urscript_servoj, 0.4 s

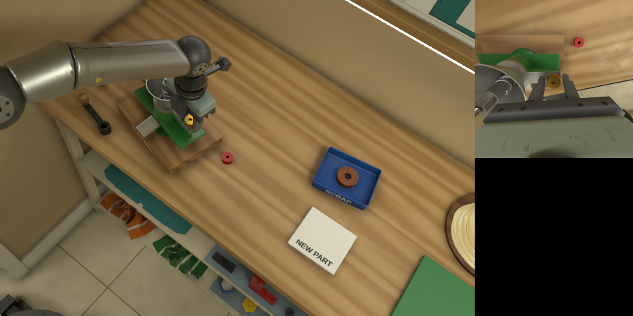R joints -6 53 -29 64 24 68 -12, 693 -95 145, 0 0 -100, -16 -99 0, 36. Torso joints 578. Base. Camera 225 -476 1052, 44 23 -87, 60 -79 10
servoj([-0.1093, 0.9241, -0.4995, 1.1249, 0.4275, 1.1852, -0.2159])
rq_move(173)
set_torso([0.578])
set_base([0.000, 0.000, 0.0000])

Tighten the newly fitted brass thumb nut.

servoj([-0.0147, 0.8979, -0.3073, 1.1176, 0.2630, 1.1619, -1.0297])
set_base([0.000, 0.000, 0.0001])
